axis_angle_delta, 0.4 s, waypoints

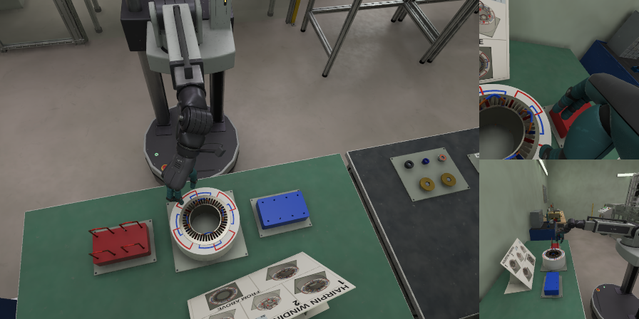R 704 0 230, 14 8 -99, 74 -67 5, 45, tips 15 18 122, 23 78 123, 6 78 123, -9 31 79, -18 32 70. Base. Camera 1055 54 1081, -46 12 -88, 12 99 7

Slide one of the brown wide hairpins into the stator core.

position: 1.2 -4.6 0.2; rotation: -0.49 0.32 0.81 25.3; gripper: 4.5; thumb: 0.0 0.0 0.0; index: 0.0 0.0 0.0; middle: 0.0 -0.1 0.0; ring: 0.0 0.0 -0.1; little: 0.0 0.0 0.0
base: 0.0 0.0 0.0
